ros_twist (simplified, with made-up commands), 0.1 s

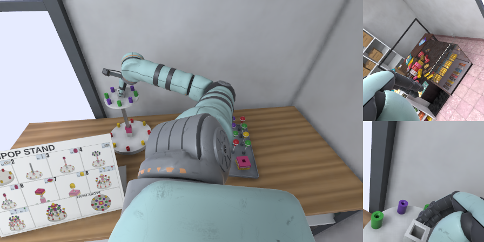R 305 -681 292, 43 8 -90, 18 -98 -1, 21, tips 12 22 104, 20 55 105, 5 56 105. L 416 291 606, 0 0 -100, -100 0 0, 81, tips 13 10 103, 18 -89 104, 3 -90 105. Base. Head -85 44. Camera 1 -84 718, 6 -72 -69, -100 -9 0

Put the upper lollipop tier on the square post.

right_twist: {linear: {x: 0.025, y: 0.001, z: -0.065}, angular: {x: 0.00, y: 0.00, z: 0.00}}
right_gripper: {position: 0.007}
right_thumb: {thumb_x: 0.000, thumb_y: 0.000, thumb_z: 0.000}
right_index: {index_x: 0.000, index_y: 0.000, index_z: 0.000}
right_middle: {middle_x: 0.000, middle_y: 0.000, middle_z: 0.000}
left_twist: {linear: {x: 0.000, y: 0.000, z: 0.000}, angular: {x: 0.00, y: 0.00, z: 0.00}}
left_gripper: {position: 0.081}
left_thumb: {thumb_x: 0.000, thumb_y: 0.000, thumb_z: 0.000}
left_index: {index_x: 0.000, index_y: 0.000, index_z: 0.000}
left_middle: {middle_x: 0.000, middle_y: 0.000, middle_z: 0.000}
cmd_vel: {linear: {x: 0.000, y: 0.000}, angular: {z: 0.00}}
head: {pan: 0.00, tilt: 0.00}
